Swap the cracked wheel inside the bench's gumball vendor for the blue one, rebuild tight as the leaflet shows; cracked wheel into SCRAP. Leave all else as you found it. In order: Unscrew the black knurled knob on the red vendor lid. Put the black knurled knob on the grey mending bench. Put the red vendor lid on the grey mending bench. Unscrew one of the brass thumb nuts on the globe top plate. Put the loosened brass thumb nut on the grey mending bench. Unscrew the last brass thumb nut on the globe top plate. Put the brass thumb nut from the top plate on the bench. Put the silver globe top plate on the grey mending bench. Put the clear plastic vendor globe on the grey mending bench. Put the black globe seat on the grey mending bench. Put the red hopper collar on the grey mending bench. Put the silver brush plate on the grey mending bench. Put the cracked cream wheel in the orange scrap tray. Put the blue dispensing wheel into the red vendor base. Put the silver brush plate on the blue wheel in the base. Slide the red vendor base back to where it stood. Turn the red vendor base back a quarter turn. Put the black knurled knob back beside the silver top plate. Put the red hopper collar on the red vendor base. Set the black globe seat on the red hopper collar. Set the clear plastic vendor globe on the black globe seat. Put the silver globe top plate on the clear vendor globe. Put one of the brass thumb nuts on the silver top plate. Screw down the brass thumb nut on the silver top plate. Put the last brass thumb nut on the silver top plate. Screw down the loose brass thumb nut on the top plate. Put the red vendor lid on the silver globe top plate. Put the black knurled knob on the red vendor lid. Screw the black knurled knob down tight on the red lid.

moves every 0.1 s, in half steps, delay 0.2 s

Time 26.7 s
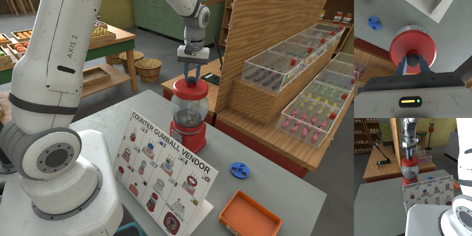C539 R513589428500600500401500511032e461486365

R497498500502378499500
R496498501502378499500
R496498501502378499500
R496498501502378499500
R496498501502378499500
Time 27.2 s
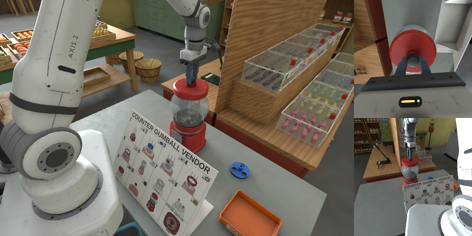C539 R513589428500600500447499415032e461487365

R497498500503378500500
R496498498503378500500
R496498498503378500500
R496498498503378500500
R496498498501378502500
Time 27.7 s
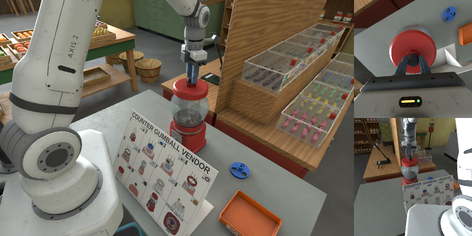C539 R513589428500600499553499415032e461487365

R496498498501378502500
R496498498501378502500
R497498497500378500500
R497498497500378500500
R499498498500378500500
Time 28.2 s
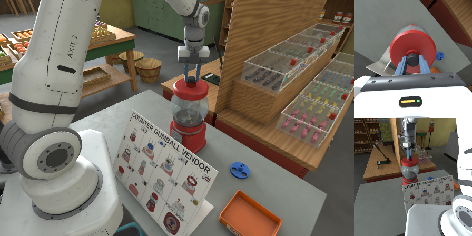C539 R513589428501600500599499511032e461486365

R499498498500378500500
R499498498500380500500
R499498498500380500500
R499498498500380500500
R499498498500380500500
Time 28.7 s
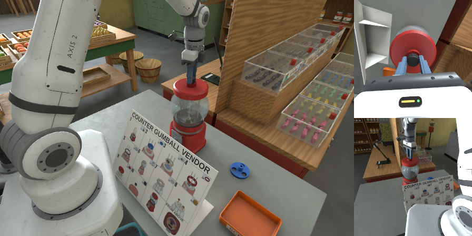C539 R513589428500600500533500595032e461486365

R500498500500388500500
R500498500500430500500
R498498501502474499500
hold
hold
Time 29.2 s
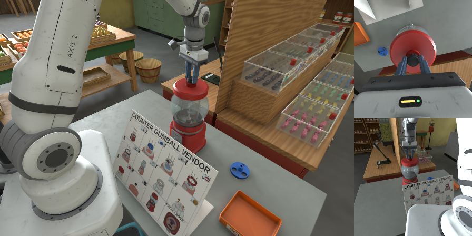C539 R513589428500600500441500581032e461486365

R498500501500500500510
hold
hold
hold
R500498500500510500500
R500498497501550502500
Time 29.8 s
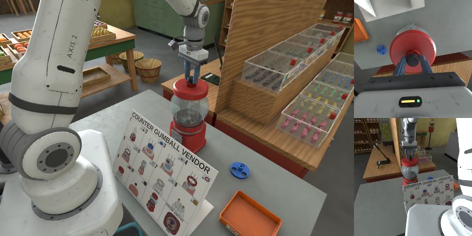C539 R512589428500600500439500579042e461486365

R499500498501594502500
R500500500500616500500
R500500500498620501500
R500500500498620501500
R500500500498620501500
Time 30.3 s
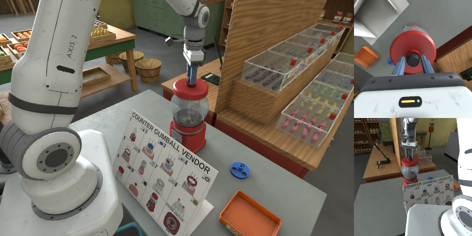C539 R512589428500600500493500600042e461486365

R500500500500620500500
R500500500500620500500
R500498500498620501500
R500498500498620501500
R500500500500620500500
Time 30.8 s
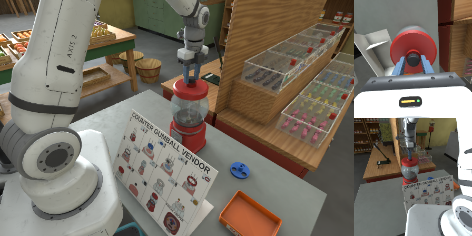C539 R512589428500600500587500550042e461486365

R499500498500620500500
R499500498498620501500
R500500500498620501500
R501500502500620500500
R500498500500620500500
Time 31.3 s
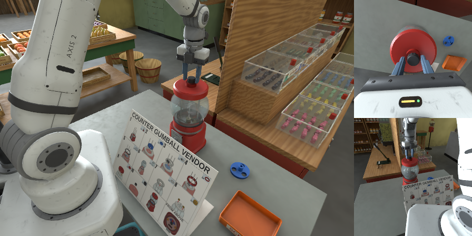C539 R512589428500600500582500443042e461486365

R499498498501620502500
R500500500501620502500
R500500500500620500500
R500500500498620501500
R500500500498618501500
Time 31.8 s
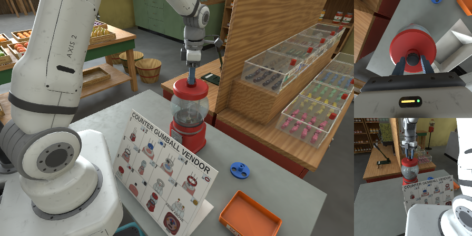C539 R512589428500600500485500401042e461486365

R500500500500620500500
R500500500500620500500
R499498498500620500500
R500498500500620500500
R500500500500612500460
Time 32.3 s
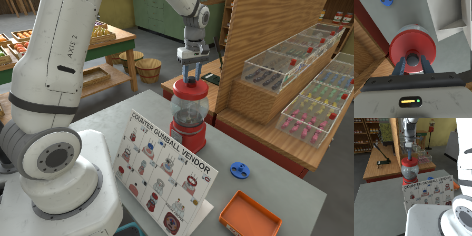C539 R513589428500600500404500470042e461486365

R500500500500570500460
R500500500500526500460
R500500500500504500463
hold
hold
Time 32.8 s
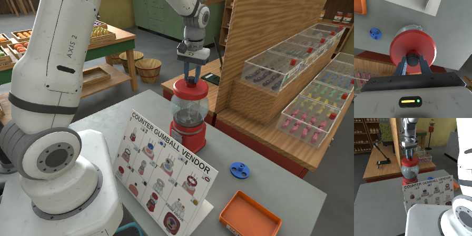C539 R513589428500600500411500545033e461486365

R498500501500490500500
R498500501500450500500
R498498501500406500500
R497498500500384500500
R497498500500378500500
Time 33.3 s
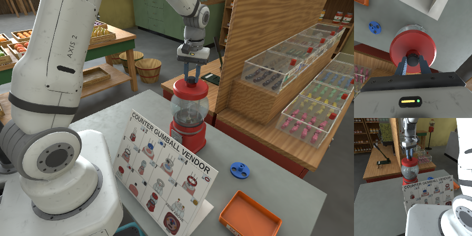C539 R513589428500600500402500521033e461486365

R497498500500378500500
R497498500502378499500
R497498500502380499500
R497498500502380499500
R497498500502378499500
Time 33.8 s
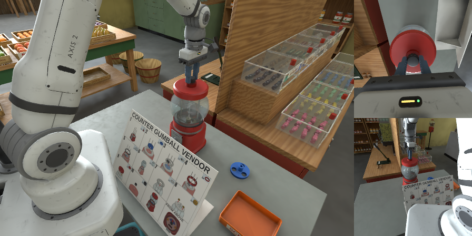C539 R513589428500600500438500422033e461486365

R497498500502378499500
R497498500502378499500
R497498500503378500500
R497498500503380500500
R497498500501380502500
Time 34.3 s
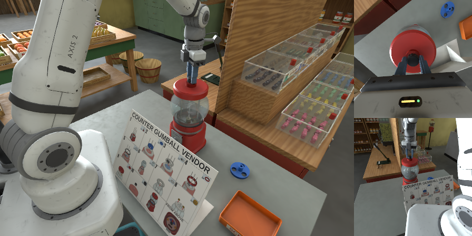C539 R513589428500600499544499410033e461486365

R497498500501380502500
R497498500501380502500
R497498500501380502500
R497498500501380502500
R497498500501380502500
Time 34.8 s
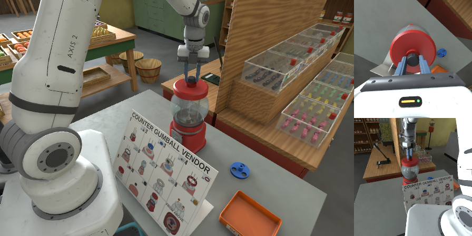C539 R513589428500600500600500500032e461486365

R497498500501380502500
R497498500500380500500
R499498498500380500500
R499498498501380502500
R497498500502380499500
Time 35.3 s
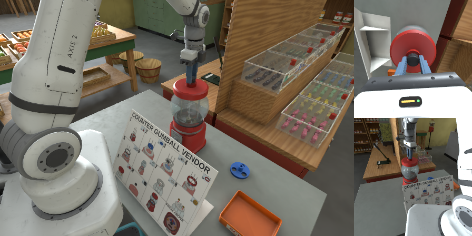C539 R513589428500600500543500590032e461486365

R497498500502378499500
R497498500500388500500
R497498500501430502500
R498498501501474502500
hold
